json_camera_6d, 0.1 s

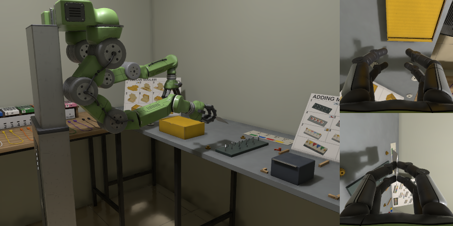R 206 12 1529, 73 21 65, 27 -96 2, 0, tips 19 -3 146, 18 7 146, -18 6 145, -18 -4 145. L 11 -61 1918, 1 98 21, -78 14 -61, 39, tips 18 27 147, 18 -27 147, -18 -28 146, -18 27 147. Base. Camera 510, -1 -98 -22
{"right": {"position": [0.206, 0.012, 1.529], "rotation": [-0.626, -0.161, 0.763, 0.267, -0.963, 0.015], "gripper": 0.000, "thumb": [0.019, -0.003, 0.146], "index": [0.018, 0.007, 0.146], "middle": [-0.018, 0.006, 0.145], "ring": [-0.018, -0.004, 0.145]}, "left": {"position": [0.011, -0.061, 1.918], "rotation": [0.629, 0.161, -0.761, -0.777, 0.142, -0.613], "gripper": 0.039, "thumb": [0.018, 0.027, 0.147], "index": [0.018, -0.027, 0.147], "middle": [-0.018, -0.028, 0.146], "ring": [-0.018, 0.027, 0.147]}, "base": [0.000, 0.000, 0.000]}

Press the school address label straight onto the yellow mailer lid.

{"right": {"position": [0.164, -0.002, 1.578], "rotation": [-0.626, -0.162, 0.763, 0.283, -0.959, 0.028], "gripper": 0.000, "thumb": [0.019, 0.020, 0.132], "index": [0.018, -0.023, 0.126], "middle": [-0.018, -0.022, 0.128], "ring": [-0.018, 0.020, 0.131]}, "left": {"position": [0.028, -0.062, 1.904], "rotation": [0.628, 0.161, -0.761, -0.778, 0.141, -0.612], "gripper": 0.030, "thumb": [0.018, 0.022, 0.147], "index": [0.018, -0.022, 0.147], "middle": [-0.018, -0.023, 0.146], "ring": [-0.018, 0.022, 0.147]}, "base": [0.000, 0.000, 0.001]}
